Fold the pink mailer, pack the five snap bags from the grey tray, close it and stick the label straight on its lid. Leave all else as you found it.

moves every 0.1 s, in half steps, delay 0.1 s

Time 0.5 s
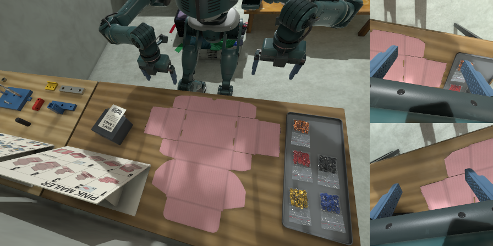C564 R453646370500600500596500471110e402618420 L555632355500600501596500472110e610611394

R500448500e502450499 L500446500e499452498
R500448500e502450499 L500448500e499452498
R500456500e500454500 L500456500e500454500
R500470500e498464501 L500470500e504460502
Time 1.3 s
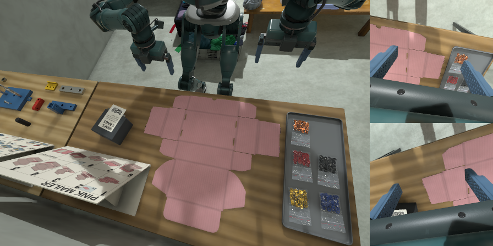C564 R453633370500600500596500471110e402603420 L555618355500600501596500472110e610596394

hold
hold
B504504500
B509511501
B515519502
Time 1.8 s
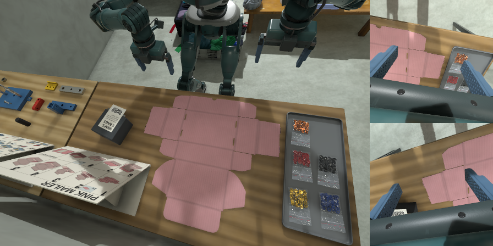C564 R453633370500600500596500471110e403603420 L555618354500600500596500472110e610596393

B521525502
B525530502
B528533503
B528535503
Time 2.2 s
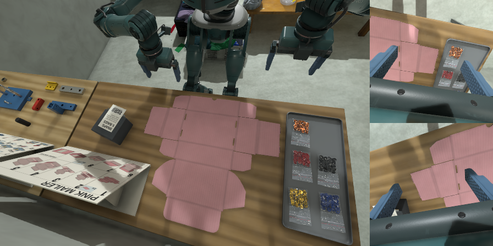C564 R461633359500600500596500472110e410603409 L563618344500600500596500472110e617596383

B528534503
B526532503
B523528503
B519523502
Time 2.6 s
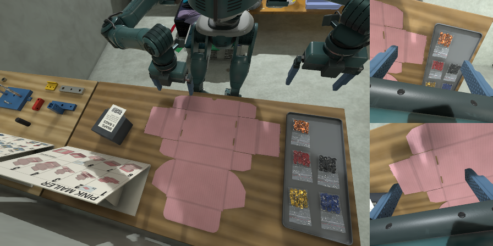C564 R472633343500600500596500473110e421603393 L574618329500600501596500473110e629596369

B513516501
B507509500
hold
hold
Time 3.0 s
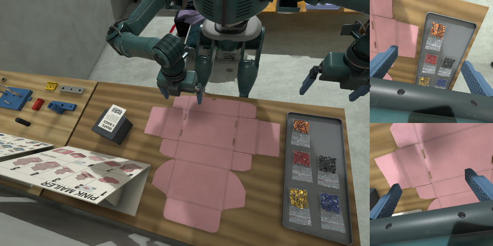C564 R478633335500600500596500473110e427603384 L580618321500600501596500473110e634596362

hold
hold
hold
R474520480500500500460e486484508 L471528475500500500460e484496484
